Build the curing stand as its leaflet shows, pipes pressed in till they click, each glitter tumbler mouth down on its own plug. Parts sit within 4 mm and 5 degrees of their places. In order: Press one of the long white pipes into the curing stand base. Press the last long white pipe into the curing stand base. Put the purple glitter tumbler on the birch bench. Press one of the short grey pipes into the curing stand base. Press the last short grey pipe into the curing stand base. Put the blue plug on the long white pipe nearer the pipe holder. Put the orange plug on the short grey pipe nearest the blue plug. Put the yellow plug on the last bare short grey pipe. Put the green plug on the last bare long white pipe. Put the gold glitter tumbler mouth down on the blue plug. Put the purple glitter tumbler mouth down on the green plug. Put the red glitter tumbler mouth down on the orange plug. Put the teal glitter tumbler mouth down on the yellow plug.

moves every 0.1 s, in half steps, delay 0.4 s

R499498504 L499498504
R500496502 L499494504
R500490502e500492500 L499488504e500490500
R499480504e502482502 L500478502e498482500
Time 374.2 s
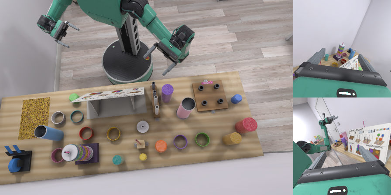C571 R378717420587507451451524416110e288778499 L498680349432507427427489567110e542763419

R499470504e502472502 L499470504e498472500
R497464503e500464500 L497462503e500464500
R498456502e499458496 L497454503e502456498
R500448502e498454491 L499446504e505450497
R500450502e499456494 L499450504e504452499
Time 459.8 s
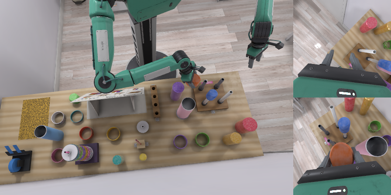C571 R559736359547587487473500404062e446689335 L640725375527591469424500435055e648681482

R497522502
R496506500500500500500
hold
hold
R498496501
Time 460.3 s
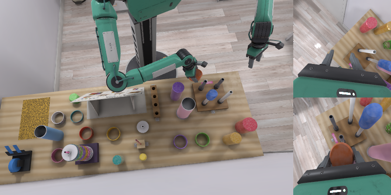C571 R564751370549587491481500402062e451697339 L640725375526591469424500435055e648681482

hold
hold
R494498499 L496496500
hold
hold
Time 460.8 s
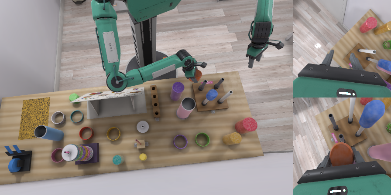C571 R564752370549587491481500402062e451697340 L640725375526591469424500435055e648681482

hold
R513498499 L497498502
R533498496
R552500493
R566504492
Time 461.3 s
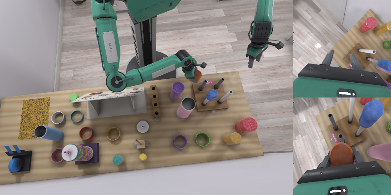C571 R564752369549587491481500402062e450697339 L640725375526591469424500435055e648681482

R566508492
R554512492
R532518494
R511524498
R498520501
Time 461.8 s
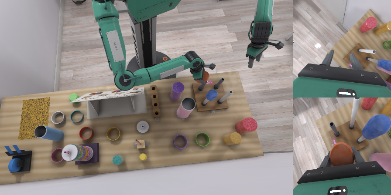C571 R579753367549587491482500402062e464697342 L640725375526591469424500435055e648681482

R497514502
R497510499
R498510497
R497510495
R494510494
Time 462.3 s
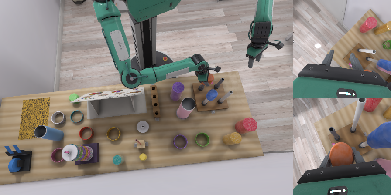C571 R584758366549587491481500402062e468700345 L640724375527591469424500435055e648681482

R493510493
R494510494
R496510498
R497506502
hold
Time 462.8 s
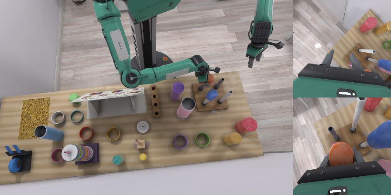C571 R584759366549586491482500402063e467700345 L640725375526591469424500435055e648681482

R498504504
Re508494497
hold
hold
hold
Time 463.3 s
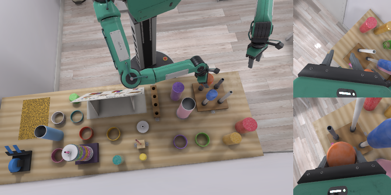C571 R584761366549587491481500402070e467701346 L640725375526591469424500435055e648681482

hold
R497510499
R497522499
R497526502
R497526502
R497522499
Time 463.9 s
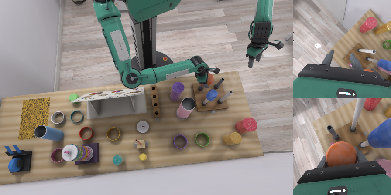C571 R584761366549587491481500402074e468700345 L640725375526591469424500435055e648681482

R497514499500500500518
hold
R497500502
hold
R497496502
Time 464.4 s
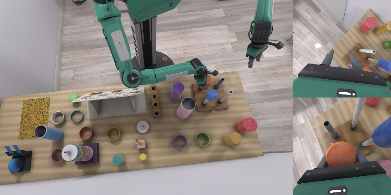C571 R584768366549587491481500402074e468703347 L640725375527591469424500435055e648681482

R498480501
R496460500
R490434499500502500500
R477418498500506500490
R449426494501512502500
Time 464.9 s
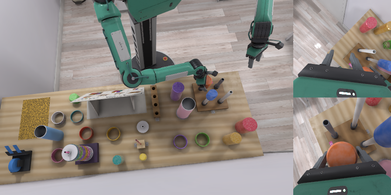C571 R584769366549587491481500402092e468703347 L640725375526591469424500435055e648681482

R420440489500518504500e444474471
R402454486501522506500e432478474
R396462485501524506500e426486480
R397468486503524505500e425490485
R397468486503524505500e424486488
